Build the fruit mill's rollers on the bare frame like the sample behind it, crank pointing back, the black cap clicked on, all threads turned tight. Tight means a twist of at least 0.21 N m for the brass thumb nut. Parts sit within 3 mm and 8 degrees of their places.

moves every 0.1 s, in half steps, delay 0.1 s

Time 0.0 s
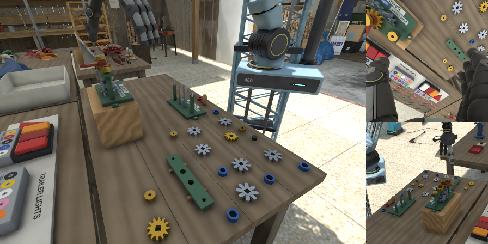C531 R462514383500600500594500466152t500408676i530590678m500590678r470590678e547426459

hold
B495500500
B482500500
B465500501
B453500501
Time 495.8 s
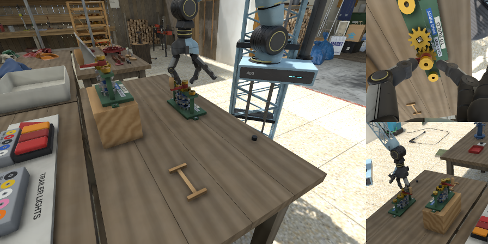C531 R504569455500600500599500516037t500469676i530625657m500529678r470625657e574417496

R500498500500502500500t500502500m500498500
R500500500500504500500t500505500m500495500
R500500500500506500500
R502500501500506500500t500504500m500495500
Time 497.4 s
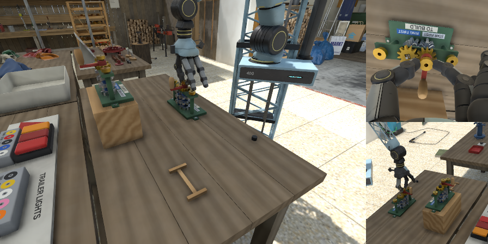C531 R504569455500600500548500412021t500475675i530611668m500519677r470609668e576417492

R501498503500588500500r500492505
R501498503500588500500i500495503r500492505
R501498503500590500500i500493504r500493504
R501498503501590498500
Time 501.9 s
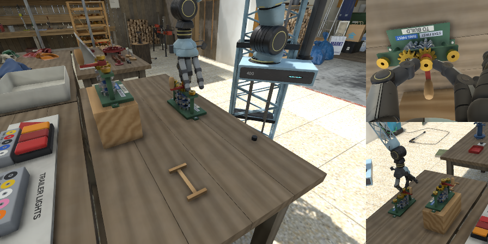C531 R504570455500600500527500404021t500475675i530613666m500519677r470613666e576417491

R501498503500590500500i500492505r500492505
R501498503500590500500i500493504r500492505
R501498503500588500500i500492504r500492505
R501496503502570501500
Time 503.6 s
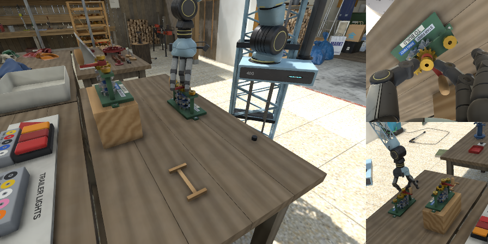C531 R504569455500600500488500401029t500472675i530597675m500524678r470600674e577417490

R500500500500410500500t500498500i500516490m500504500r500516489
R500500500500418500500t500501500i500514490r500514490
R500500500500450500500i500511492m500500501r500510492
R500500500500482500500i500507494
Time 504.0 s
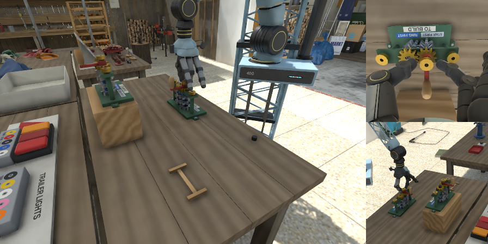C531 R504569455500600500549500413039t500467675i530617663m500530678r470618662e576417492

Ri500503497
Ri500503497
Rt500501501i500504497m500497500r500501499
R500500500500502500500t500504501m500494500
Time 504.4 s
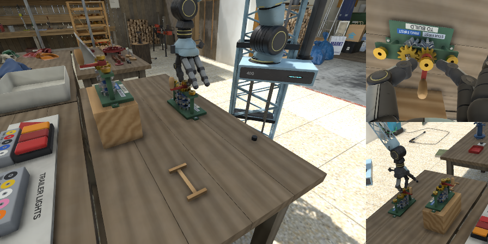C531 R504569455500600500556500417038t500468675i530621660m500529678r470624658e576417492

R500500500500504500500
R500500500500506500500t500505500m500494500
R501498498500506500500t500506500m500494500
R500498500500504500500t500506500m500499500
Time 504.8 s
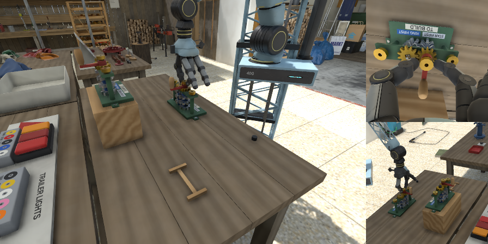C531 R504569455500600500554500416029t500472676i530624657m500524678r470625657e576417492

R500500500500506500500t500507498i500499501m500489496r500499501
R500500500500512500500t500518493i500494505m500472488r500493506
R501500498500524500500t500528487i500493506m500458477
R500498500500550500500t500529486i500492506m500457475r500492506
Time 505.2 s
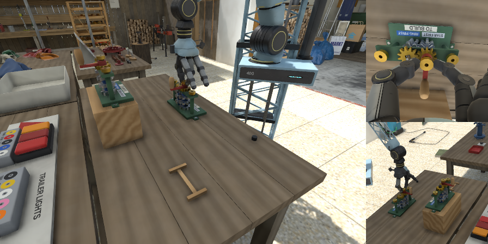C531 R504569455500600500549500413024t500474676i530623658m500522678r470623658e576417492

R500498500500570500500t500530486i500492506m500456475r500492506
R500498500500552500500i500492506r500492506
R500498500500522500500i500492505r500492505
Ri500492505m500457476r500492505
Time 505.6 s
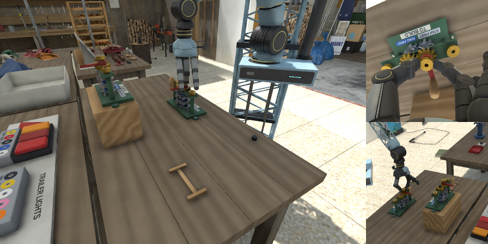C531 R504570455500600500514500401021t500476675i530613666m500520677r470613666e577417491

Ri500492505r500492505
Ri500492505r500492505
Ri500492505r500492504
R500496500
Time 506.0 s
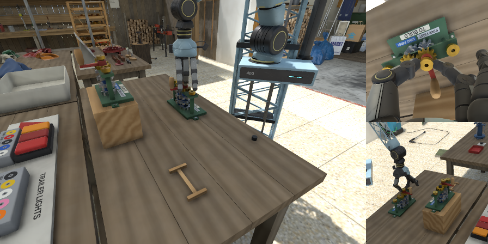C531 R504570455500600500512500401021t500476675i530603672m500520677r470603673e577417491

Rr500496502
Ri500499500r500496501
hold
hold
R500496500500536500500i500498501
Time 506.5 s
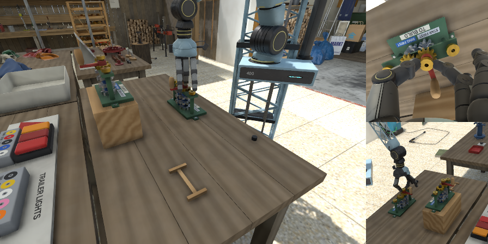C531 R504570455500600500512500401021t500476675i530598675m500520677r470594676e577417491

R500496500500570500500
R500496500500562500500
R502496501502530501500
hold
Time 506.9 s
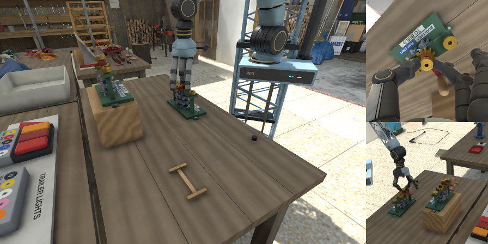C531 R504570455500600499479499402021t500476675i530596676m500520677r470594676e577417489

hold
R500496500500534500500
R500496500500570500500
R500496500500562500500
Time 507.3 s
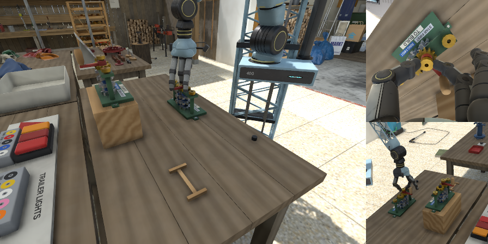C531 R504570455500600500468500405021t500476675i530596676m500520677r470594676e578417489

R502496501500530500500
hold
hold
R500496500500498500500t500526488i500499500m500460479
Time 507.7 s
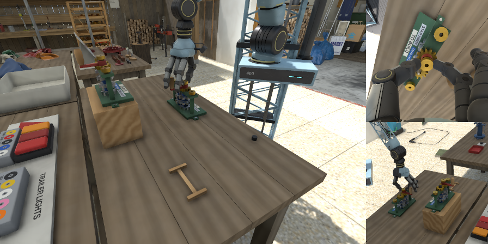C531 R504570455500600500442500418021t500476675i530596676m500520678r470594676e578417488

R500496500500496500500t500512496m500481493
R500496500500490500500t500499500i500501500m500499500
R500496500500480500500i500501500m500501500
R502498501501452498500
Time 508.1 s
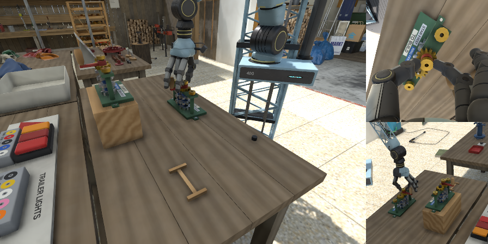C531 R504569455500600500446499416023t500475676i530595676m500521678r470594676e578417488

R502500501501426498500t500500499m500500499
R500500500500412500500t500499499i500503498m500501499r500504498
R500500500500410500500t500495499i500508496m500505499r500509496
R500500500500410500500t500494500i500516491m500506500r500519490
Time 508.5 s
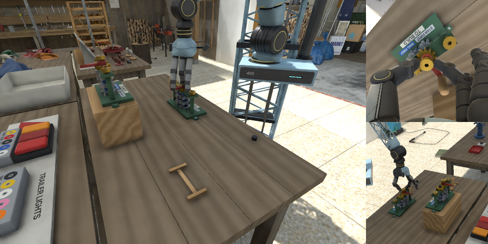C531 R504569455500600500488500401028t500473675i530596676m500524678r470595676e577417490

R500500500500412500500i500516490r500517490
R500500500500420500500t500499501i500517487r500515490
R500500500500450500500i500513490r500512491
R500500500i500510492
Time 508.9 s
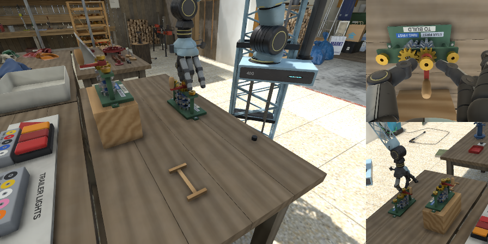C531 R504569455500600500549500413038t500468675i530614665m500529678r470614665e576417492

R500500500500498500500r500506495
hold
Rt500502500m500499500
R500500500500502500500t500505500i500501499m500496500
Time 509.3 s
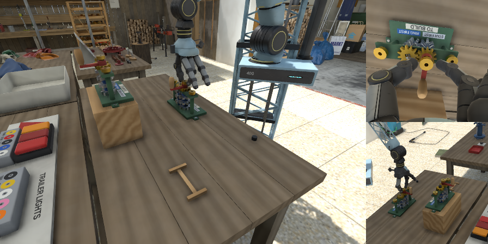C531 R504569455500600500556500417037t500469676i530624658m500529678r470623658e576417492

R500498500500504500500t500505500r500501499
R500498500500506500500t500505500m500496500
R500500500500506500500t500501500m500496500
R500500500500504500500m500496501
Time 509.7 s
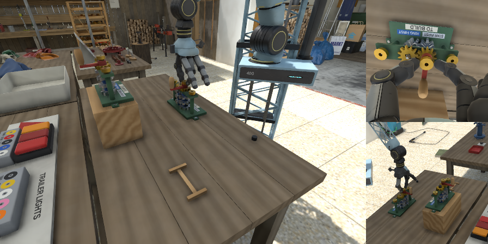C531 R504569455500600500553500415029t500473676i530625657m500525678r470624657e576417492

R500500500500506500500m500496500
R502500501500512500500t500508498i500499501m500492497r500499501
R502500501500524500500t500519493i500494505m500475489r500496504
R500500500500550500500t500529487i500493506m500461479r500493506
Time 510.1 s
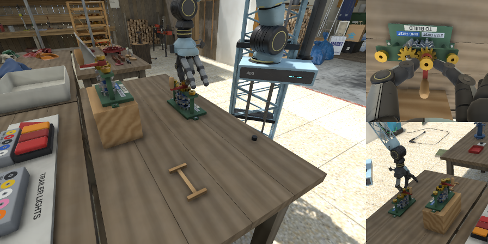C531 R504569455500600500547500412025t500473676i530624657m500522678r470624657e576417492

R500500500500570500500t500530486i500492506m500459477r500492506
R500498500500554500500t500530487i500492506m500459478r500492506
Rt500529487i500492506r500492506
Ri500492505r500492505
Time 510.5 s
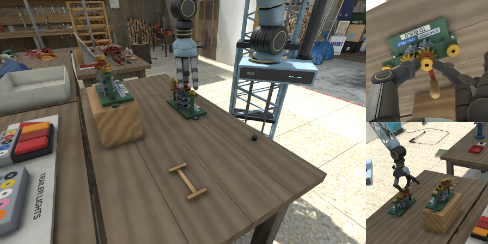C531 R504569455500600500512500401021t500476675i530614665m500521677r470615665e577417490

Ri500492505r500492505
R500498500500506500500i500492505r500492505
R500498500500536500500i500492505r500492505
R500498500500568500500i500492504r500492505
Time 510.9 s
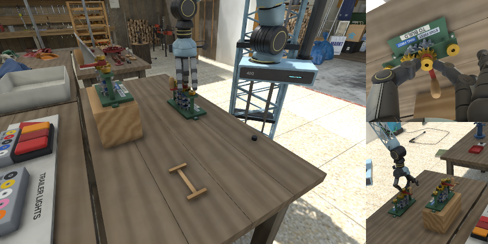C531 R504569455500600500509500400021t500477675i530605671m500521677r470605671e577417490

R500498500502562501500i500493504r500492504
R500498500502530501500i500494503
hold
Rr500498501
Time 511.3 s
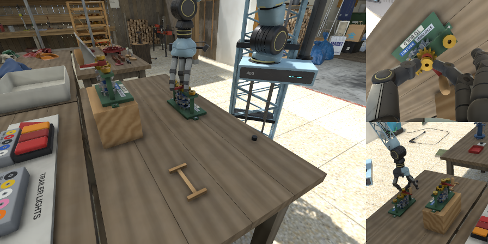C531 R504569455500600500476500403021t500477675i530596676m500521677r470596676e577417489

R500498500500502500500
R500498500500528500500
R500498500500562500500
R500498500500568500500
R500498500500540500500
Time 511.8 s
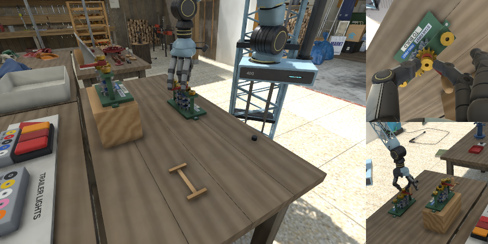C531 R504569455500600500458500409021t500477675i530595676m500521677r470595676e578417488

hold
hold
Rt500523491m500466484
R500498500500496500500t500509497m500486495
